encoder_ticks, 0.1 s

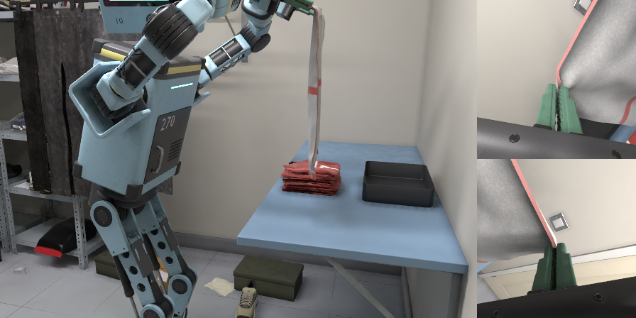R joints 138 29 -73 94 63 -86 -17, 554 -114 1469, 91 10 -39, 41 -22 89, 3. L joints 141 32 -76 96 66 -84 -15, 546 124 1468, 92 -10 -39, -40 -24 -89, 5. Torso joints 481. Base. Camera 742 -1347 1361, -29 93 -25, 96 29 0
3622,2379,1218,3118,2770,1074,1854,3,3653,2409,1181,3146,2795,1091,1881,5,481,0,0,2048

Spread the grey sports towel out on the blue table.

3609,2364,1212,3073,2755,1099,1830,5,3638,2395,1176,3105,2780,1113,1860,0,481,0,0,2048
